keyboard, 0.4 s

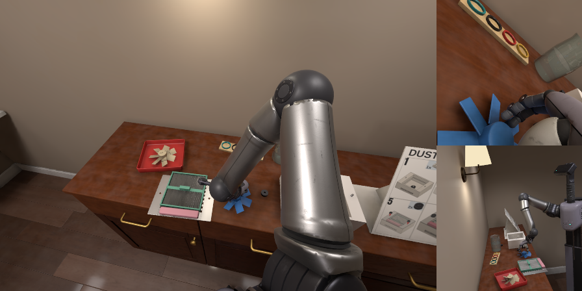R 65 601 333, 0 100 0, 66 0 75, 48, tips 13 9 104, 20 69 105, 6 70 106, -8 34 55. Base. Head -33 46. Camera 1486, 0 72 70, 100 0 0

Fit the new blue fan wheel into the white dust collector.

> x11 thumb 0 5 0 index 0 -5 0 middle 0 -7 -1
